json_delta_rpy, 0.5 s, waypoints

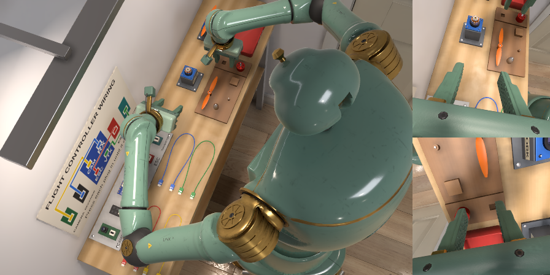R 457 -202 81, 0 -1 -100, 97 26 0, 40. L 468 45 162, 18 -68 -71, -97 -25 0, 50. Base. Camera -36 372 1427, 26 -23 -94, -79 -61 -7

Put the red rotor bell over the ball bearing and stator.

{"right": {"position": {"x": -34.1, "y": -37.9, "z": -14.5}, "rotation": {"roll": 0.1, "pitch": 0.6, "yaw": -0.1}}, "left": {"position": {"x": -0.1, "y": 0.0, "z": 0.0}}, "base": {"forward": 0.3, "left": 0.0, "turn_left": 0.0}}
